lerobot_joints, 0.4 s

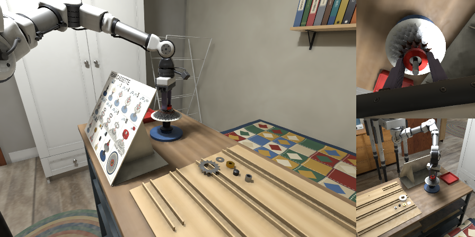R joints -55 113 108 101 69 70 -168, 746 63 141, 0 0 -100, -78 -63 1, 43. Torso joints 686. Base. Camera 345 -548 377, 56 74 -38, 80 -60 3
{"j1.pos": -54.6, "j2.pos": 113.1, "j3.pos": 107.6, "j4.pos": 101.2, "j5.pos": 69.0, "j6.pos": 69.6, "j7.pos": -167.9, "grip.pos": 39, "t1.pos": 686.0, "forward.pos": 0.0, "left.pos": 0.0, "turn_left.pos": 0.0}

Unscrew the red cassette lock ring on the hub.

{"j1.pos": -54.6, "j2.pos": 113.1, "j3.pos": 107.5, "j4.pos": 101.2, "j5.pos": 68.9, "j6.pos": 69.6, "j7.pos": -167.8, "grip.pos": 53, "t1.pos": 686.0, "forward.pos": -0.1, "left.pos": 0.1, "turn_left.pos": 0.0}
